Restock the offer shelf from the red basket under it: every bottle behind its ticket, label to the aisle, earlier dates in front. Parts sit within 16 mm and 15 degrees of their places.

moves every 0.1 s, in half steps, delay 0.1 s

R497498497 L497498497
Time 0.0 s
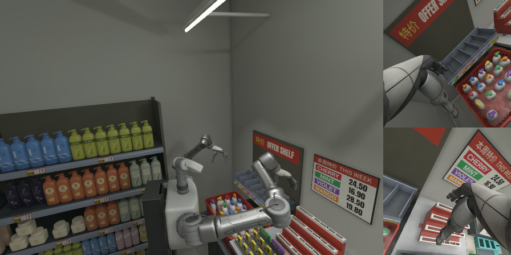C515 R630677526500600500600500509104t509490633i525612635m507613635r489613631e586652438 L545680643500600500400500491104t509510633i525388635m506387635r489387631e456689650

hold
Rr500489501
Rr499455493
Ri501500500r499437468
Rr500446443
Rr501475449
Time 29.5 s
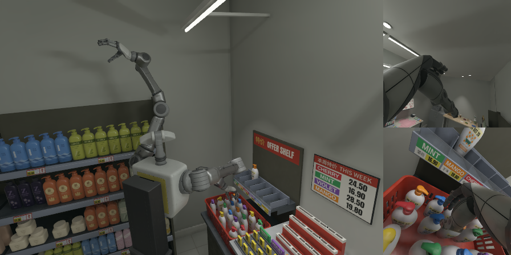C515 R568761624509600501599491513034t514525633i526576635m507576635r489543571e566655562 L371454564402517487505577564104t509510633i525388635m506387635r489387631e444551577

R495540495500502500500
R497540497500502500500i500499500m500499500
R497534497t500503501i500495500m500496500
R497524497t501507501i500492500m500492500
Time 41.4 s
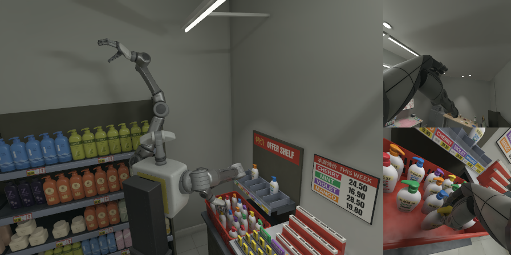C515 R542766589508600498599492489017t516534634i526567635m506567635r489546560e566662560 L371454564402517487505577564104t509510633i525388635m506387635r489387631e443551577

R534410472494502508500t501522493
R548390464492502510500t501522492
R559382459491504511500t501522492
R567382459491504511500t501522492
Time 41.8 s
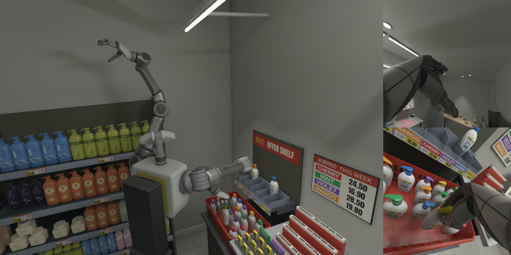C515 R551745582501600494599498487017t516534634i526567635m506567635r489546560e579644550 L371454564402517487505577564104t509510633i525388635m506387635r489387631e443551577

R574386461492502508500t501522492
R582392465493502504500t501522492
R588398467492502502500t501522493
R595402469494502502500t501522493
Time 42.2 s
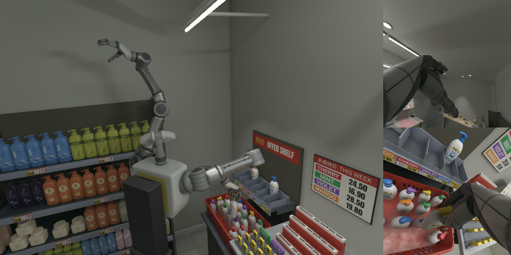C515 R568723575497599489599502486017t516534634i526567635m506567635r489546560e589625530 L371454564402517487505577564104t509510633i525388635m506387635r489387631e443551577

R600408472496502499500t501522493
R603412474495502497500t501522492
R606416477497502497500t501522492
R611420480499502496500t501522492
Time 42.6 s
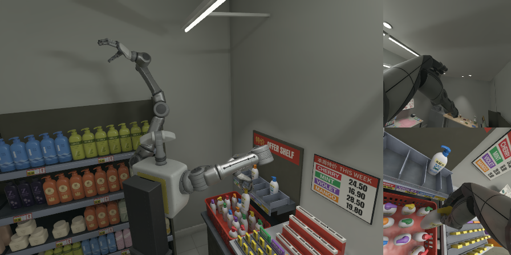C515 R590705569497599487599501485017t516534634i526567635m506567635r489546560e592613509 L371454564402517487505577564104t509510633i525388635m506387635r489387631e443551577

R612424486500502494500t501522492
R616430491502504493500t501522492
R620442498504504493500t501522492e498486469
R624458507506504492500t501522492e499494488
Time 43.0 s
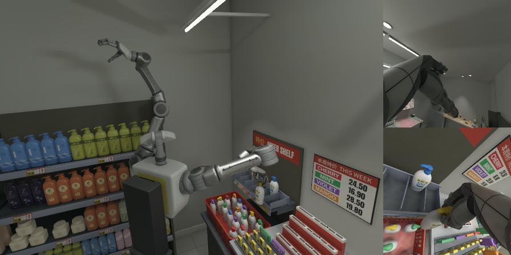C515 R615692567499599488598499482017t516534634i526567635m506568635r489546560e592609497 L371454564402517487505577564104t509510633i525388635m506387635r489387631e443551577

R625476517509504489500t501522492e502506506
R614498522511504489500t501522492
R598516525511504489500t501522492
R575528523510504491500t501522492
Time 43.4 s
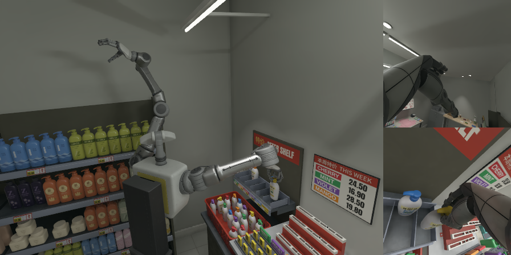C515 R640691571505600494598494479017t516534634i526567635m506568635r489546560e593611499 L371454564402517487505577564104t509510633i525388635m506387635r489387631e443551577

R552536517506502492500t501522492
R530536510505500495500t501522492
R512532505t501522492
R499524502t501522492
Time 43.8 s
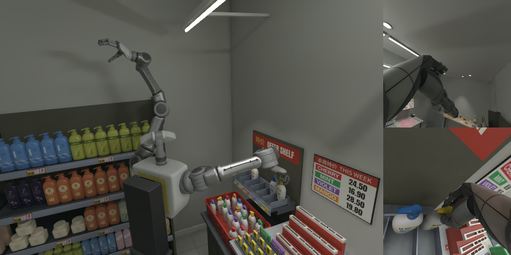C515 R649699573507600497597492478017t516534634i526567635m506568635r489546560e594616503 L371454564402517487505577564104t509510633i525388635m506387635r489387631e443551577

R496516501501500498500t501522492
R496508501t501522492
Rt501522492
Rt500522493
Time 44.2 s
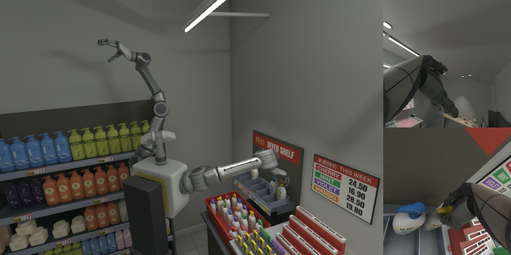C515 R649701574508600498597491478017t516534634i526567635m506568635r489546560e594618504 L371454564402517487505577564104t509510633i525388635m506387635r489387631e443551577

Rt500522493
Rt500522492
R496500499t500511497i499494498m500495498
Rt500501500i500500501m500500501
R496498499t500499500i500501500m500501500
hold
Rt500499499i500501499m500501499
Rt500499500
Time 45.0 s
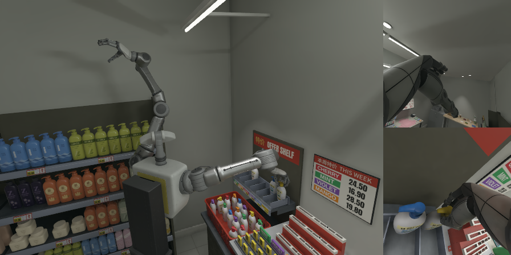C515 R648701574508600498597491478021t515532634i527568636m506569635r489546560e594618504 L371454564402517487505577564104t509510633i525388635m506387635r489387631e443551577

R498496499t499495500i500505500m500505500
R498494499t499494500i499509500m500508500r500498505
R500482500t499495500i499507500r500499506
R504464501i499503500m500502500r500499506
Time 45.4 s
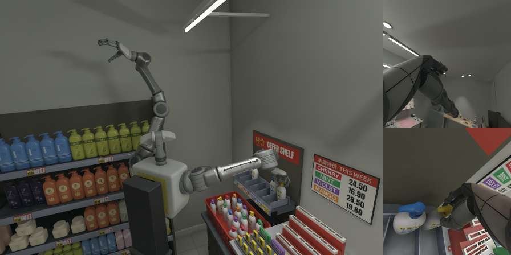C515 R649701574508600498597491478032t515527634i526575635m506575635r489545563e594617504 L371454564402517487505577564104t509510633i525388635m506387635r489387631e443551577

R507448504r500499506
R505440505
R490450507r500499504
R463470508499498498500
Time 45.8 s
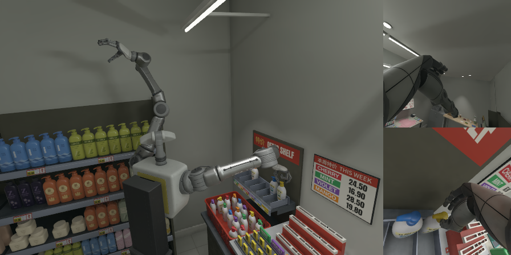C515 R650691575508600498597491478035t514525634i526577635m506576635r489544570e593614503 L371454564402517487505577564104t509510633i525388635m506387635r489387631e443551577

R430500511
R400526515499498498500
R384550517499496498500e497502528
R381568520500496500500e497510540
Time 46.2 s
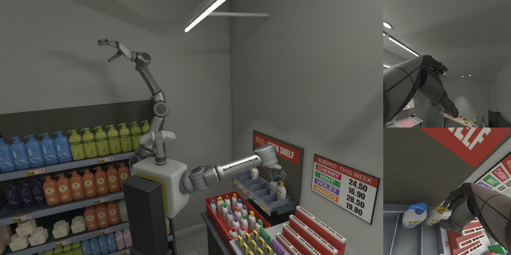C515 R635693578510599498597490479035t514525634i526576635m506576635r489544571e593612504 L371454564402517487505577564104t509510633i525388635m506387635r489387631e443551577

R384580524500496500500
R390588524500496500500
R397590524499494502500
R400594528499494502500
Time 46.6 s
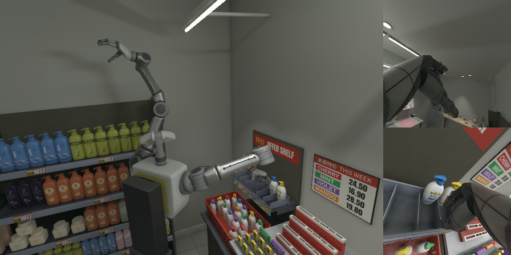C515 R612710583511599499598489482035t514525634i526576635m506576635r489544571e592619516 L371454564402517487505577564104t509510633i525388635m506387635r489387631e443551577

R405598531501494502500
R410602533
R415604536501494502500
R421606538501494502500
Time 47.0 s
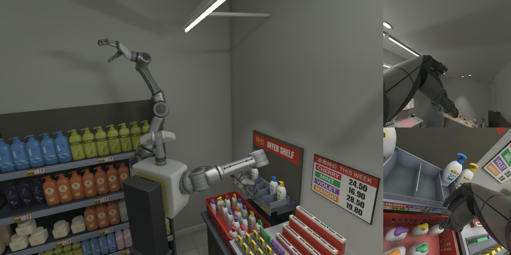C515 R593731590510600499598490486035t514525634i526576635m506576635r489544571e588633533 L371454564402518487505577564104t509510633i525388635m506387635r489387631e443551577

R432604538501494502500
R443596534500494500500
R456578527
R469558521
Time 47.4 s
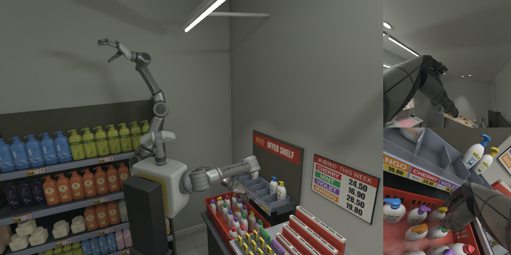C515 R580753598509600499599491490035t514525634i526576635m506576635r489544571e581649546 L371454564402518487505577564104t509510633i525388635m506387635r489387631e443551577

R479540514502498501500
R488524508
R494512502
hold
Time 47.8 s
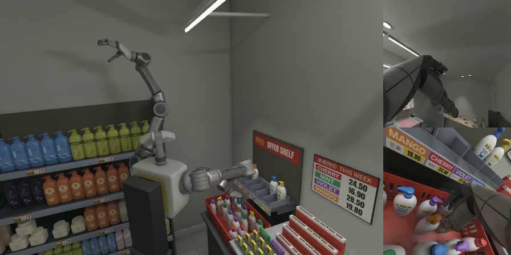C515 R576761600509600499599491491035t514525634i526576635m506576635r489544571e578654549 L371454564402518487505577564104t509510633i525388635m506387635r489387631e443551577

hold
hold
hold
R493514504
R490530507
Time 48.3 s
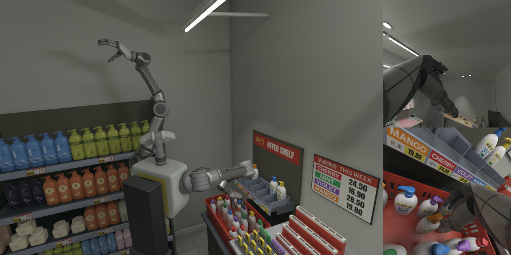C515 R576761601509600500599491491035t514525634i526576635m506576635r489544571e577655549 L371454564402517487505577564104t509510633i525388635m506387635r489387631e443551577

R490540507
R495538505t500501500i500498500m501499500
R496532501500498500500t501505500i500495500m501496500
R498522501t501508500i500491500m500492500
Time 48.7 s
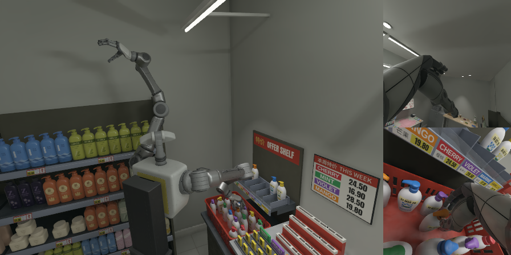C515 R575770602508600499599492491034t514526634i526575635m507575635r489544571e574661551 L371454564402517487505577564104t509510633i525388635m506387635r489387631e443551577

R499516498t502510500i500490500m500490500
R499510498t501503500i500494500m500495500
Rt500499500i500499500m500501500
Rt501509497i499496498m500498498r500500499
